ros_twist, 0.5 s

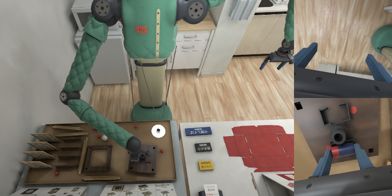R 694 -80 80, 0 1 -100, 100 -7 0, 49. L 150 848 316, 0 0 -100, 0 -100 0, 110. Base. Camera 983 24 1146, -57 -4 -82, -2 100 -3

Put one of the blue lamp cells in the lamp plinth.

right_twist: {linear: {x: 0.000, y: -0.001, z: -0.023}, angular: {x: 0.00, y: 0.00, z: 0.00}}
right_gripper: {position: 0.039}
left_twist: {linear: {x: 0.000, y: 0.000, z: 0.000}, angular: {x: 0.00, y: 0.00, z: 0.00}}
left_gripper: {position: 0.110}
cmd_vel: {linear: {x: 0.000, y: 0.000}, angular: {z: 0.000}}
